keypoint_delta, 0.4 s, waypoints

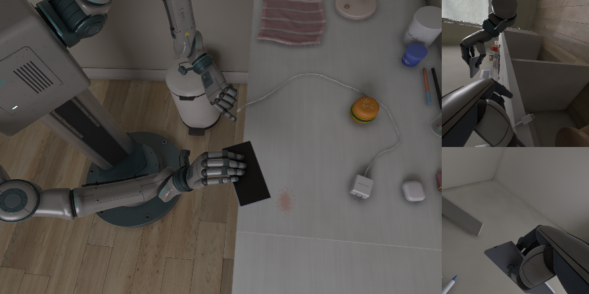R -10 641 248, 100 1 1, 1 -100 -1, 3, tips 15 40 121, 24 57 120, 3 59 125, -13 60 120, -27 59 108. L -23 764 487, 69 72 -9, -1 13 99, 64, tips 15 9 122, 15 -103 118, 7 -36 87, -9 -32 78, -18 -32 70. Camera 766, -7 91 41, 100 8 0

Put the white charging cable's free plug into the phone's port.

R500500500499495500499504500t503529484i497486494m500496498r500499500l500500500 L502501503499498471496503519t500480500i500513504m500500500r500500500l500500500
